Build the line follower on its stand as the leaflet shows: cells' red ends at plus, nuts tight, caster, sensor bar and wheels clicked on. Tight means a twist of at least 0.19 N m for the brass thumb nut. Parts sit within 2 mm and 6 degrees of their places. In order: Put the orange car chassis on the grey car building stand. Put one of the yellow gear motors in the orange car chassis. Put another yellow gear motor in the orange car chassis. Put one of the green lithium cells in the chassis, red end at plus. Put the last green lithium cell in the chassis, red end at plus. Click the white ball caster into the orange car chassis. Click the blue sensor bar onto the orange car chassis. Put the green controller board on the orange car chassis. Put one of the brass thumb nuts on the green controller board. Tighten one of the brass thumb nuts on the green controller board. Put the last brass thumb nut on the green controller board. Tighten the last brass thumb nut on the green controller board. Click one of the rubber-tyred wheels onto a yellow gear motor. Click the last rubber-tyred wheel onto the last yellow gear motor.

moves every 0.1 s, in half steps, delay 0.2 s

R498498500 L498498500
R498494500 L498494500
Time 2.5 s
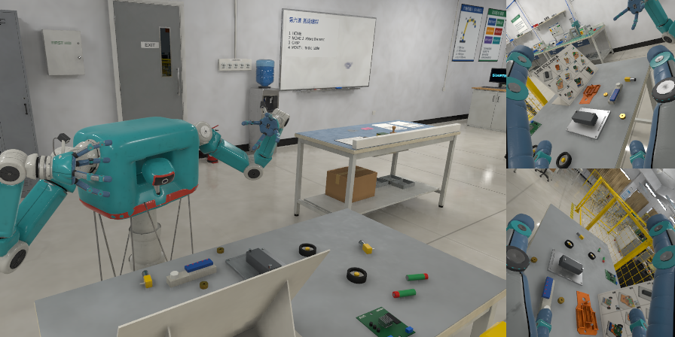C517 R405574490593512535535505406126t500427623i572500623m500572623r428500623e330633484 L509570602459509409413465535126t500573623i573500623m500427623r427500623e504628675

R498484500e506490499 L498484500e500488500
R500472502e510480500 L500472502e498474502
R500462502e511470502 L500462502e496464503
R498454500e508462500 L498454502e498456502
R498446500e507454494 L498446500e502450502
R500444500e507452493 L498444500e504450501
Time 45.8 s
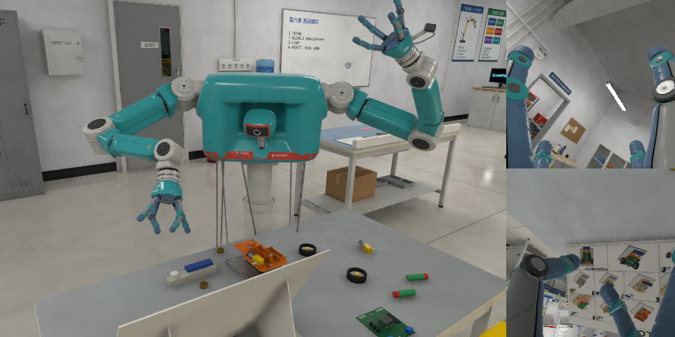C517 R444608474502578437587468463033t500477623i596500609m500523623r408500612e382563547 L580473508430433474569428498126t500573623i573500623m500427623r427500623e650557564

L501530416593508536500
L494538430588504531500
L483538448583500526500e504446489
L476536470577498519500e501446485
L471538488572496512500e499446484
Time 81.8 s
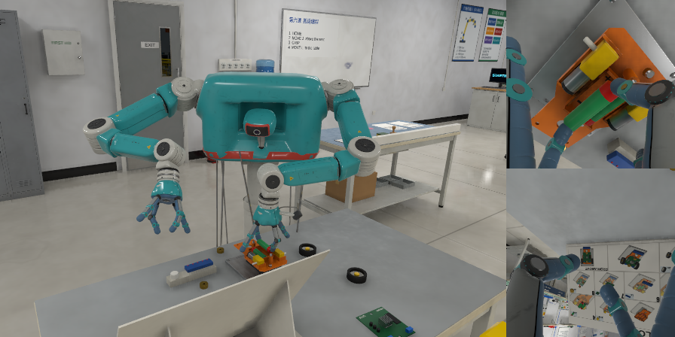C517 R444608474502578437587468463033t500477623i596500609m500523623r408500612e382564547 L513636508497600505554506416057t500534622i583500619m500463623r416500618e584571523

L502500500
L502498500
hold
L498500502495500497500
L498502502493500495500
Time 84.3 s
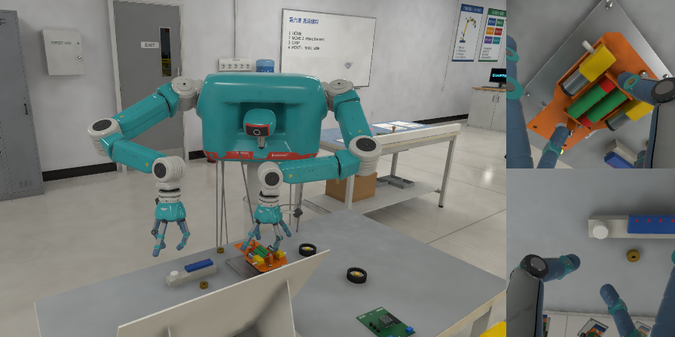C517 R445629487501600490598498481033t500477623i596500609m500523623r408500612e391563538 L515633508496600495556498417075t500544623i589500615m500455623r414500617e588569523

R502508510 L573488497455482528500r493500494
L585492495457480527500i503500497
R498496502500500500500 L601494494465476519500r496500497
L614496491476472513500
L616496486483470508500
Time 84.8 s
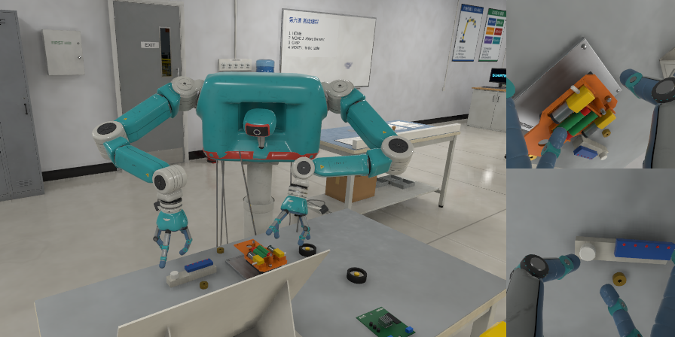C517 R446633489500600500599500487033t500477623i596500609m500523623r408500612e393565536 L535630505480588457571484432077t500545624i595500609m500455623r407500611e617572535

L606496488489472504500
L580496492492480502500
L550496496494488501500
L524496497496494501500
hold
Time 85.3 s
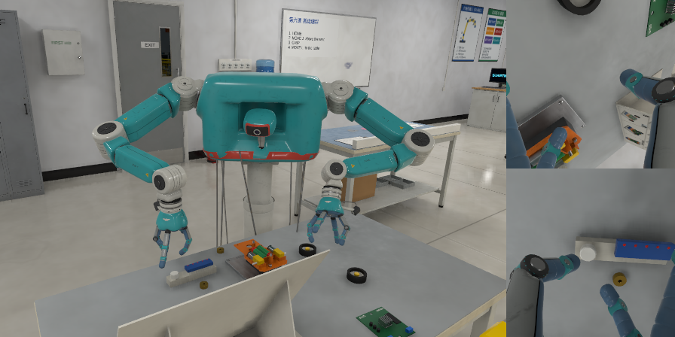C517 R446633489500600500599500487033t500477623i596500609m500523623r408500612e393565536 L559630502486582445585481450077t500545624i596500609m500455623r404500609e635568548

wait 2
Rt500497501i499500501m500503501r498500498
Rt500486504i494500505m500514504r503500502
Rt500468504i486500510m500532504r511500507
Rt500459500i480500513m500542500r516500509
Rt500464496i482500510m500537496r514500506
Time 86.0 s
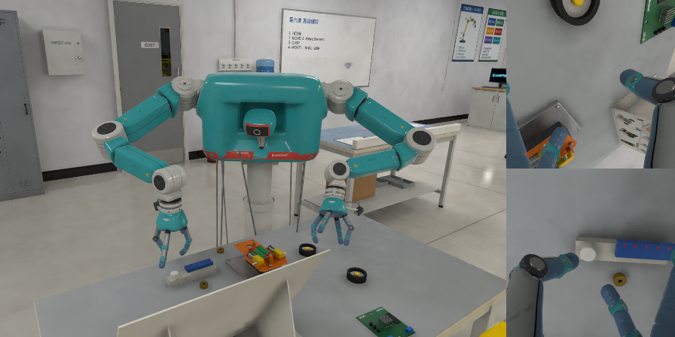C517 R446633489500600500599500487048t500469626i593500611m500530626r411500615e393565536 L560630502486582444585481451077t500545624i596500609m500455623r404500609e636568549

Ri488500506
Rr503500500
Rr499500499
hold
R500498502t500503500i497500501m500499500r502500500
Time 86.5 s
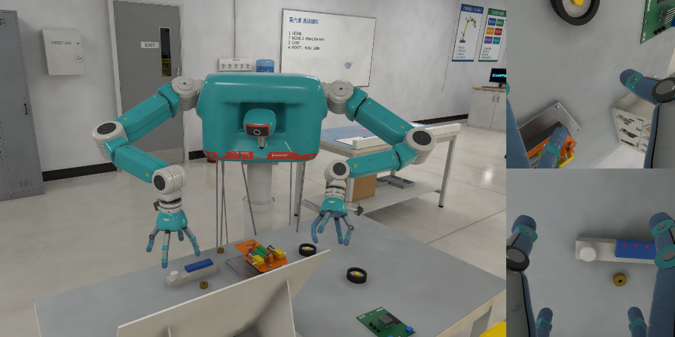C517 R446633489500600500599500487126t500428623i573500623m500571624r428500623e393565536 L560630502486582444585481451077t500545624i596500609m500455623r404500609e636568549

R500504500t500512503i483500505m500484504r516500504
R500512500t500503500i496500500m500497500r503500500
R502518498t500508499i491500499m500492499r508500499
R502522498t500507499i495500498m500494498r506500498
R501526496t500508499i492500499m500492499r508500499
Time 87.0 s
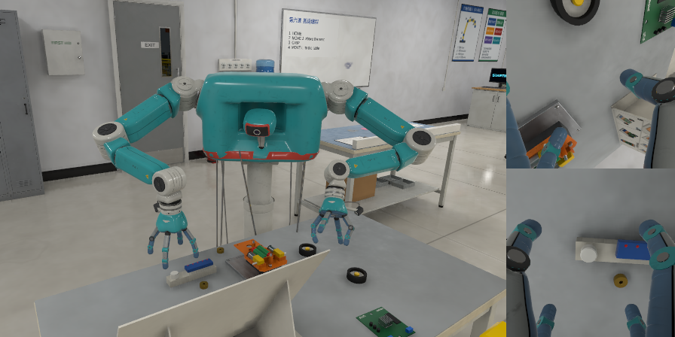C517 R446636488500600500599500487117t500434624i564500625m500564625r436500625e394566536 L560630502486582444585481451077t500545624i596500609m500455623r404500609e636568549

R499528496t500507499i490500499m500490499r510500499
R500528498t500506499i490500499m500490499r511500499
R502530498t500506500i489500500m500489500r511500500
R500534500t500507500i488500500m500488500r512500500
R500530500t500507500i488500500m500488500r512500500
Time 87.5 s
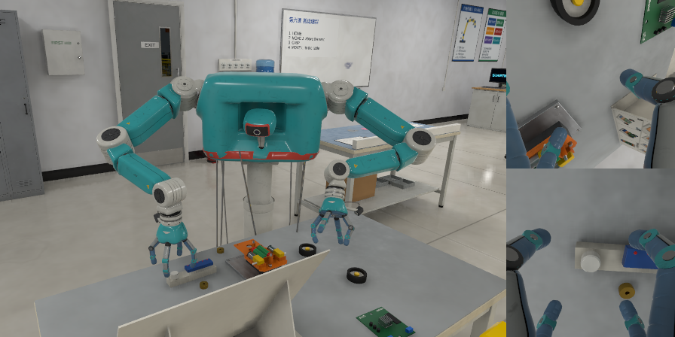C517 R446643487500600500599500487092t500446623i551500623m500551623r449500623e397570536 L560630502486582444585481451077t500545624i596500609m500455623r404500609e636568549

R500520502t500508500i488500500m500488500r512500500
R500510500t500508500i488500500m500488500r512500500
Rt500508500i488500500m500488500r512500500
Rt500512500i489500500m500489500r510500500
Rt500512500i495500500m500495500r505500500
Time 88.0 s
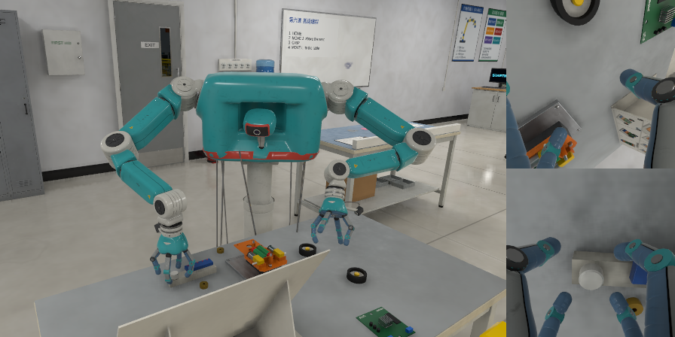C517 R446650487500600500599500487061t500458623i533500623m500533623r468500623e399573537 L560630502486582444585481451077t500545624i596500609m500455623r404500609e636568549

Rt500512500i496500500m500496500r504500500
Rt500506499i489500497m500489497r511500497
R500496502t500515494i475500489m500475489r525500489
R500498502t500503499i496500499m500496499r504500499
R500502502t500500502i508500503m500508503r492500503
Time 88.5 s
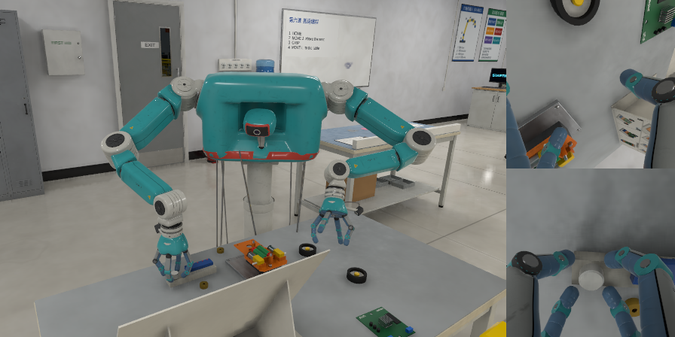C517 R446650487500600500599500487037t500472623i522500622m500522622r478500622e399573537 L560630502486582444585481451077t500545624i596500609m500455623r404500609e636568549

R498506502t500495503i511500504m500513504r489500504
R498508502i508500502m500509502
R500498502
Ri506500501r494500501 L500498500
Ri504500501m500503501r494500501
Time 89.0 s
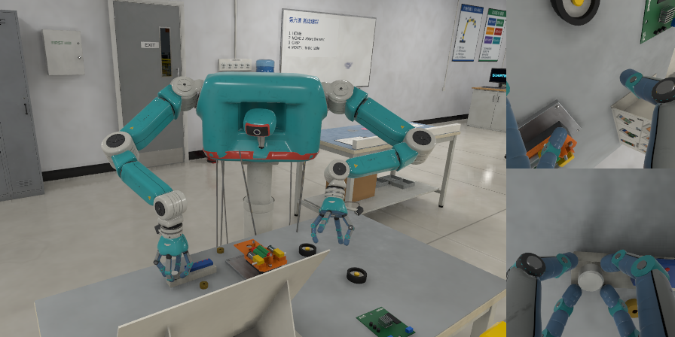C517 R446651487500600499599500487037t500474623i523500622m500524622r478500622e399573537 L560629502486582444585481451077t500545624i596500609m500455623r404500609e636568549

Ri500500501
Ri499500500m500501501
Ri498500500r498500501
Rr502500500
R498496502
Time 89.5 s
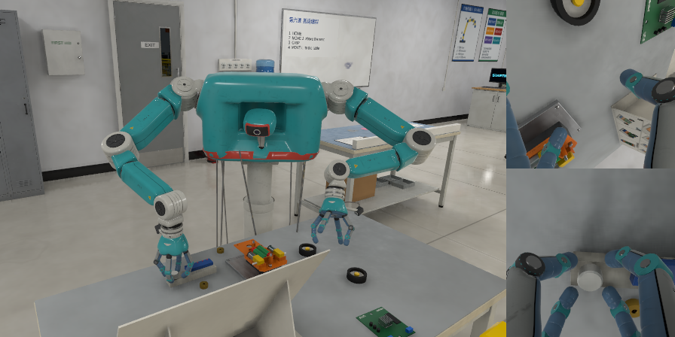C517 R446650487500600500599500487039t500474623i526500624m500526623r471500624e399573537 L560630502486582444585481451077t500545624i596500609m500455623r404500609e636568549

R498494502t500504501i494500500m500497501r506500500
Rt500511500i487500500m500488500r513500500
Rt500512500i487500500m500487500r508500500
Rt500508499i495500499m500491499r504500498
Rt500500498i497500496m500497497r508500495
Rt500503496i492500494m500494494r514500493
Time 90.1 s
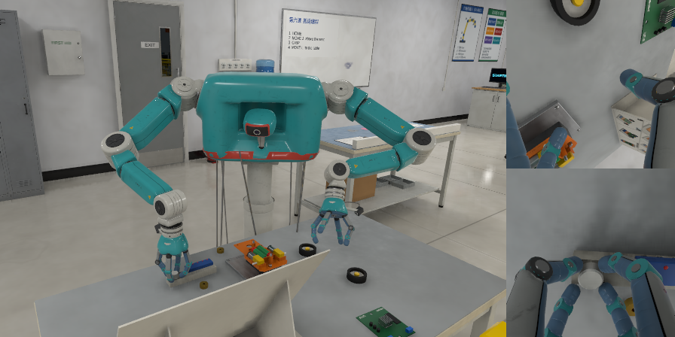C517 R446650487500600500599500487021t500483624i517500624m500517624r476500625e399573537 L560630502486582444585481451077t500545624i596500609m500455623r404500609e636568549

Rt500504496i491500494m500492494
Rt500508497i490500496m500491496r511500496
Rr509500498
Rr509500497
hold
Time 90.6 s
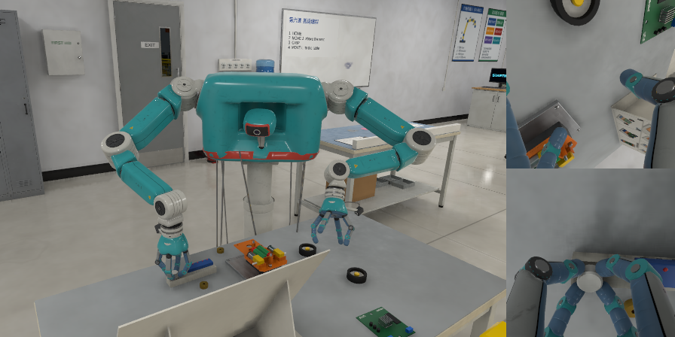C517 R446650487500600500599500487020t500484622i516500622m500516621r483500621e399573537 L560630502486582444585481451077t500545624i596500609m500455623r404500609e636568549

R500494500
R500484500
R500472502
R505458505493504497500
R512446510487512497500
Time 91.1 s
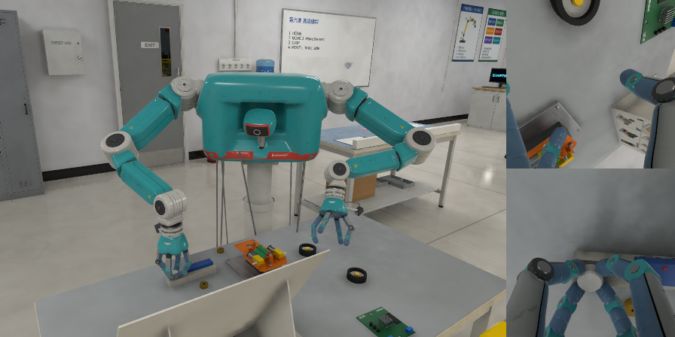C517 R446648487500600500599500487020t500484622i516500622m500517622r483500622e398572537 L560630502486582444585481451077t500545624i596500609m500455623r404500609e636568549

R524442519476522493500i491499496r510500495
R537442529467532486500
R547448537457542478500
R556452542453548471500
R565458546457552462500i490499496m501491497r511499495
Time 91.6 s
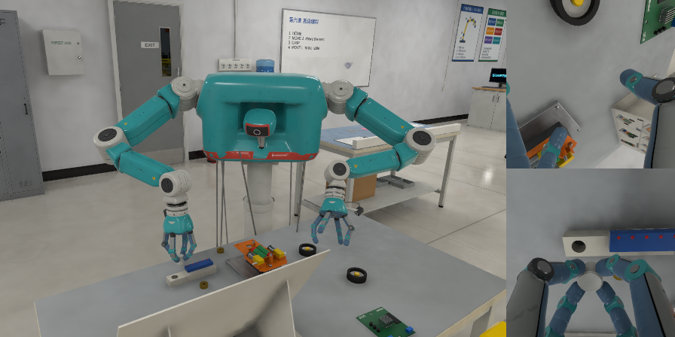C517 R453635491506597478594487469019t500484622i516500622m500517622r483500622e390571544 L560630502486582444585481451077t500545624i596500609m500455623r404500609e636568549

R571462549468556455500
R583474554490562449500t500509496i488499495m501489496r513499494
R589484557509566445500t500508497i490499496m501491496r511499495
R589494555527564454500t500507497i491499496m501492496r510499495
R584502550542562467500t500508496i489499495m502490495r512499494
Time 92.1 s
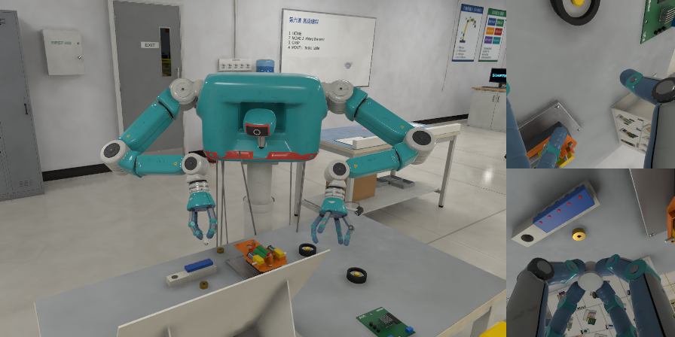C517 R475626505521583448547445431019t500484622i516500623m500516623r484500622e397592559 L560630502486582444585481451077t500545624i596500609m500455623r404500609e636568549

R576508543552556487500t500507497i490499496m502492496r510499495
R567512537556550503500i490499496m502492497r510499495
R560514533553548511500i490499495m502491496r511499494
R553516530548544515500i490499496m502492497r510499495e603502475
R540522524537532513500i490499495m502492496r510499495e566490472
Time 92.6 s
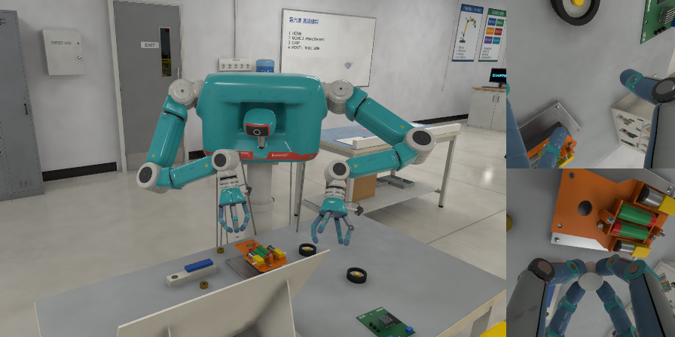C517 R494630517510598480496481402019t500484623i516500623m500517622r484500621e429604557 L560630502486582444585481451077t500545624i596500609m500455623r404500609e636568549

R526524515525522511500i490499495m502492496r510499495e534488475
R512520510513512505500i490499495m502492496r510499495e513492483
R505514503i490499496m502492497e498494490
R500506502i490499496m502492497r510499495e493498495
Ri490499496m502492497r510499495
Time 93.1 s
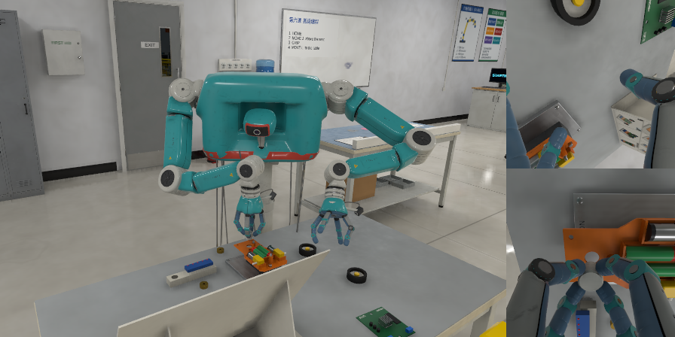C517 R500636521500600500479500402019t500484623i516500623m500517622r484500621e438602552 L560630502486582444585481451077t500545624i596500609m500455623r404500609e636568549

Ri490499495m503492496r510499495
Ri490499495m503492496r510499495
R500498500i490499495m503492496r510499495
R500502498i490499495m503492497r510499495
R500506498i490499495m503492497r510499495
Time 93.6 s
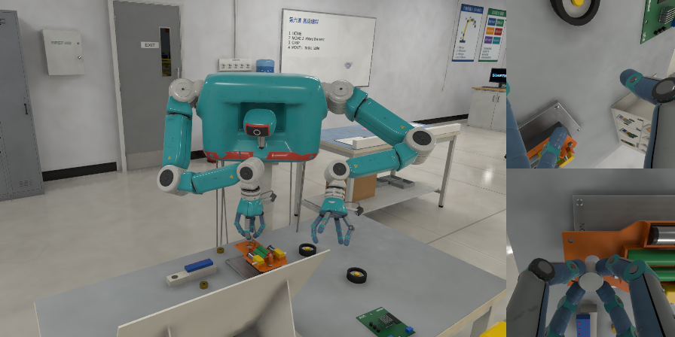C517 R500636521501600500479500402019t500484623i516500623m500517622r484500621e438602551 L560630502486582444585481451077t500545624i596500609m500455623r404500609e636568549

R500508498500500502500i490499495m503492497r510499495
R500508498i490499495m503492496r510499495
R500506498t501507496i490499495m503492496r510499495
R498504500498500500500i490499496m503492497
R498502502i490499495m503492497
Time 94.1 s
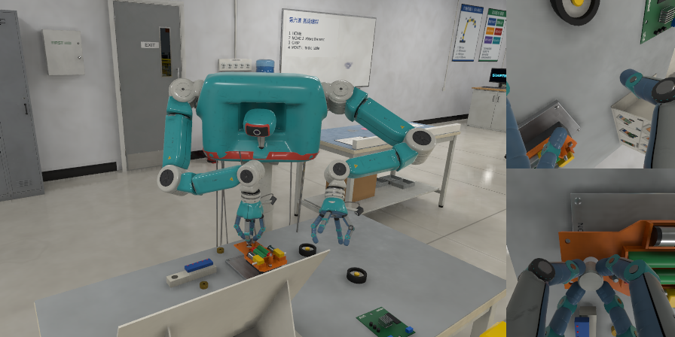C517 R500639520500600500479500402019t500484623i516500623m500517622r484500621e438602552 L560630502486582444585481451077t500545624i596500609m500455623r404500609e636568549

R500504502i490499495m503492497
R500506502i489499495m503492497
R500508502i489499496m503492497
R500508500i489499496m503492497
R500508500t501507497i489499495m503492497
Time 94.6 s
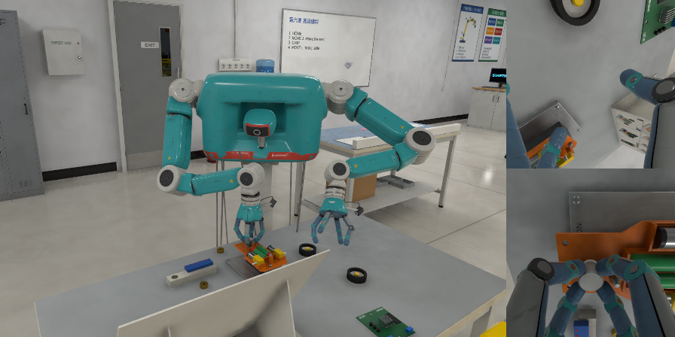C517 R500641520499600500479500402019t500484622i516500623m500517623r484500621e437603552 L560630502486582444585481451077t500545624i596500609m500455623r404500609e636568549

R500506502t501507497i489499495m503492497
R500504502t501507497i489499495m503492496r509500496
Rt501507497i489499495m503492496
Rt501507497i489499495m503492497
Rt501507497i489499495m503492497
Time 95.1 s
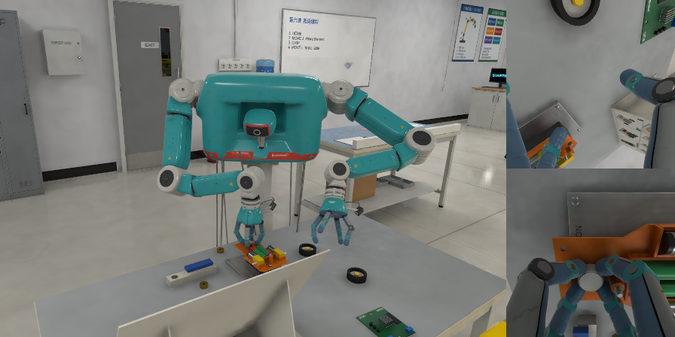C517 R500643520499600500479500402019t500484622i516500623m500517623r483500621e437603553 L560630502486582444585481451077t500545624i596500609m500455623r404500609e636568549

Rt501506497i491499496m503494497r508500496
Rt500502499i497500499m501497499r503500499
Rt500499500i501500500m500501500r499500500
Rt500498500i502500500m500502500r498500500
Rt500497500i503500500m500503500r497500500
Rt500496500i504500500m500504500r496500500
Rr497500500
Ri503500500r500500499
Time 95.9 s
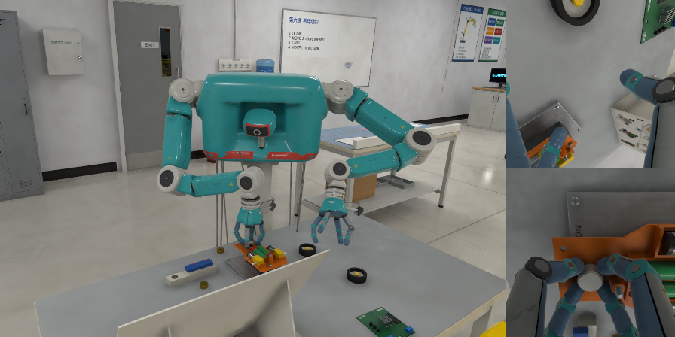C517 R500643520499600500479500402026t500480623i518500623m500520623r480500622e437603553 L560630502486582444585481451077t500545624i596500609m500455623r404500609e636568549

Ri503500500r501500500
Ri502500500
R500494500i501500500
R500488500
R500480500i502500500
R496468501496492499500m500501500r499500500
R489462498491482496500t500499500i501500500r498500501
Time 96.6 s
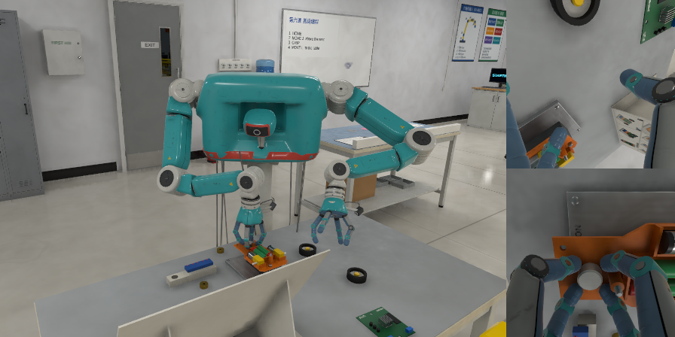C517 R500642520499600500479499402030t500479623i522500623m500522623r480500622e437603552 L560630502486582444585481451077t500545624i596500609m500455623r404500609e636568549

R478464492484464493500m500501500
R469470488476448491500r498500501
R460478486468436492500t500499500
R456484483464428495500
R453490479464422501500
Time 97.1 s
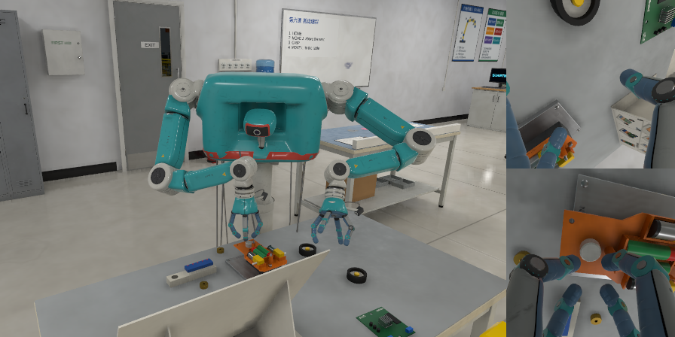C517 R495634518507599486510485402032t500478623i523500623m500523623r478500623e423599550 L560630502486582444585481451077t500545624i596500609m500455623r404500609e636568549

R452492477465418509500
R450494478470416521500e421434475
R448496476474414530500e434426467
R446498474479414535500
R445498472485412536500
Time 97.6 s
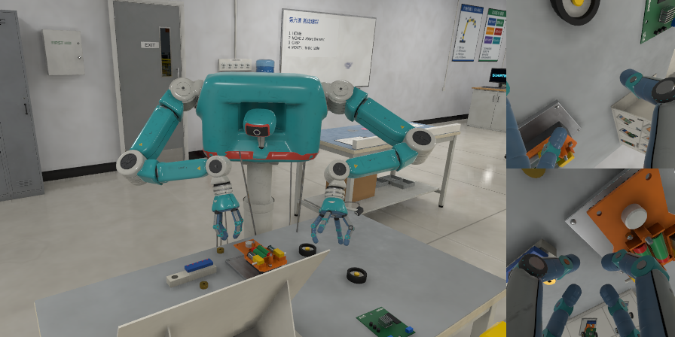C517 R482632511518592466575465444033t500477623i523500623m500523623r477500623e401584545 L560630502486582444585481451077t500545624i596500609m500455623r404500609e636568549

R447498472495412534500
R450500474501414535500
R454502475504418530500
R459500478507426525500
R468498484508446517500
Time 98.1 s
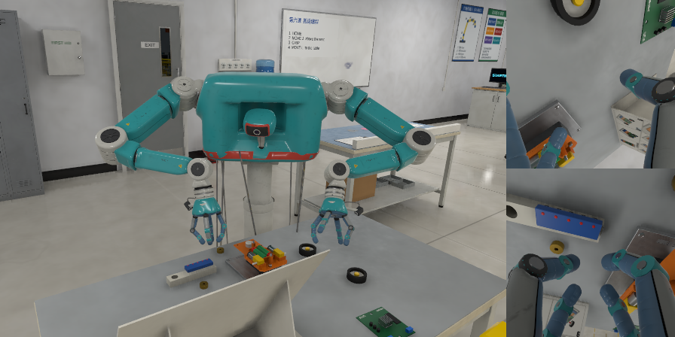C517 R467633503514595473596493528033t500477623i523500623m500523623r477500623e392564536 L560630502486582444585481451077t500545624i596500609m500455623r404500609e636568549

R480498490504464509500
R491498498503482504500
R496496501500494502500
hold
hold
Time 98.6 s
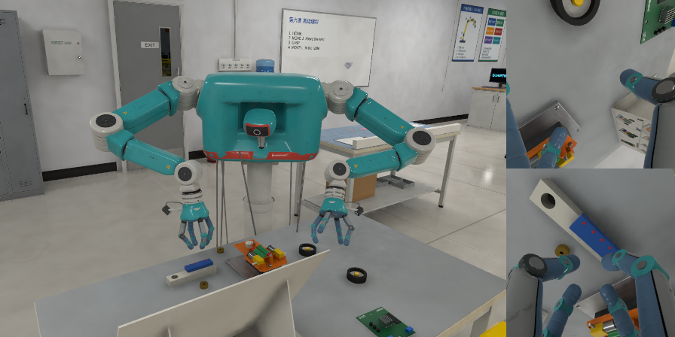C517 R462633500513597481584500555033t500477623i523500623m500523623r477500623e391558534 L560630502486582444585481451077t500545624i596500609m500455623r404500609e636568549

Rr499500500
Rt500494503i509500503m500506502r490500503
Rt500479505i528500505m500522504r472500505
Rt500465504i551500498m500538503r449500498
Rt500459498i557500488m500542498r443500488
Rm500532496
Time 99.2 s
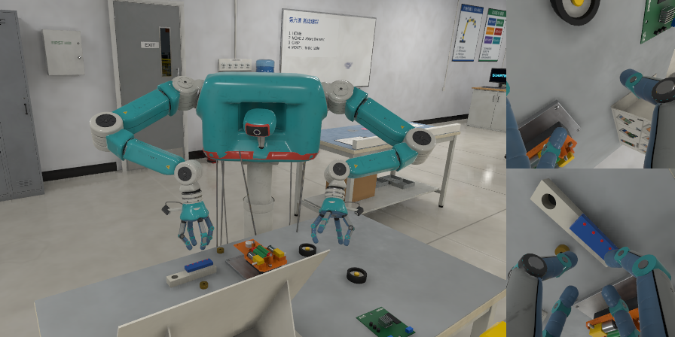C517 R462633500512597481584500555070t500458628i547500628m500541627r453500628e391558534 L560630502486582444585481451077t500545624i596500609m500455623r404500609e636568549

Rt500483496
Ri511500493r489500493
Ri510500492r490500492
R500498500t500503499m500497499
R500508500t500505501i505500496m500494502r495500496
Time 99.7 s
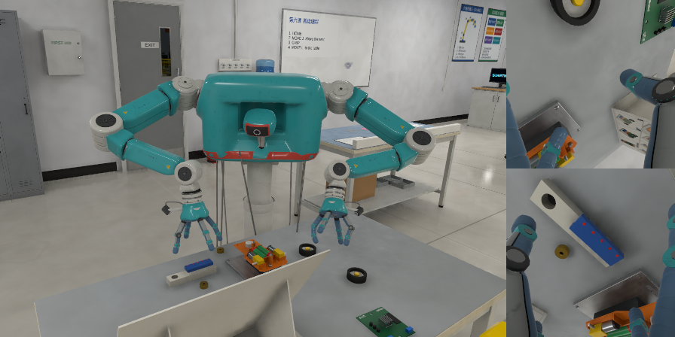C517 R462633500512597481584500555126t500427624i590500614m500572624r410500614e391558534 L560630502486582444585481451077t500545624i596500609m500455623r404500609e636568549

R502522500t500515504i499500501m500477505r502500501
R502538498t500505500i501500499m500496500r499500499
R502552498t500508499m500494498
R500552500t500504497m500499496
R500542500t500504499i501500499m500502499r499500499
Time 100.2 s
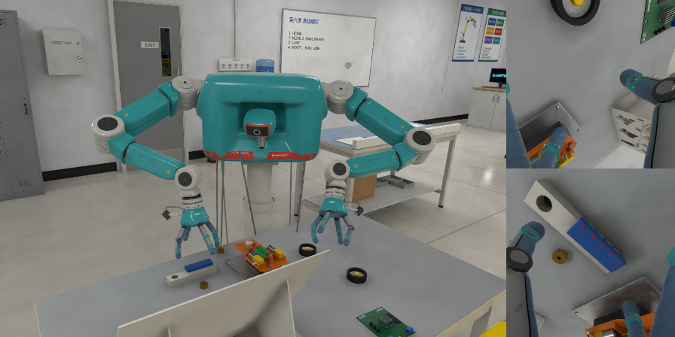C517 R462640500512597481584500555108t500438625i595500610m500559626r406500610e394563535 L560630502486582444585481451077t500545624i596500609m500455623r404500609e636568549

R500528500t500512501i498500502m500481501r502500502
R502516502t500501500i501500500m500498500r499500500
R500506502t500509500i498500502m500482499r502500502
Rt500496499i501500499m500507498r499500499
hold
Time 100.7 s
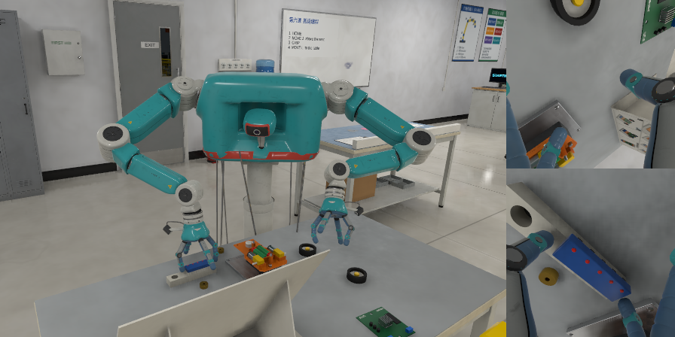C517 R463650500512597481584500555091t500447624i596500609m500551625r404500608e396567535 L560630502486582444585481451077t500545624i596500609m500455623r404500609e636568549

Rt500498499i502500498m500502499r498500498
R500498500t500509499m500502499
Rt500505500m500497500
Rt500517499i501500499m500479499r499500499
Rt500504500i502500498m500493500r497500498
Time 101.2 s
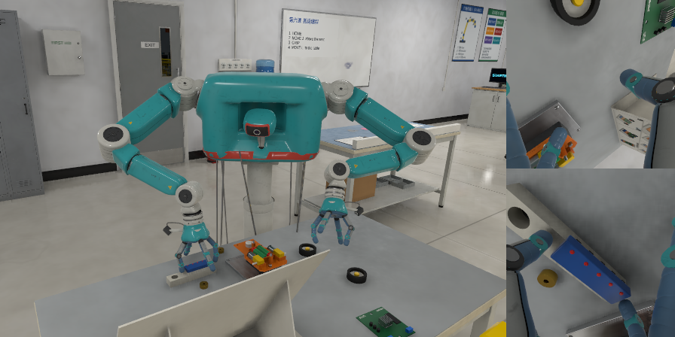C517 R462650499512597481584500555089t500450623i594500611m500553623r406500611e396567535 L560630502486582444585481451077t500545624i596500609m500455623r404500609e636568549

Rt500499500m500495500
Rt500515498i501500499m500474495r499500499
Rt500531491i498500501m500455483r504500503
Rt500538487i496500503m500449477r505500504
Ri495500504m500451478r505500504
